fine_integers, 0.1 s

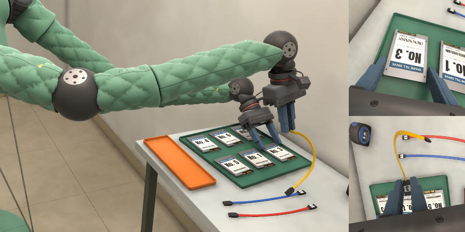R 1086 -34 190, 29 -5 -95, -61 -78 -15, 13. L 1054 185 20, 61 -49 -62, -62 -78 0, 69. Camera 1023 -1119 671, -20 88 -42, 96 26 10
108555,-3428,18951,-28795,10283,-4606,1314,105399,18516,1961,24432,-8549,11904,6893

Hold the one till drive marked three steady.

108565,-3418,18951,-28797,10288,-4608,0,105310,18497,2248,24435,-8551,11904,5901
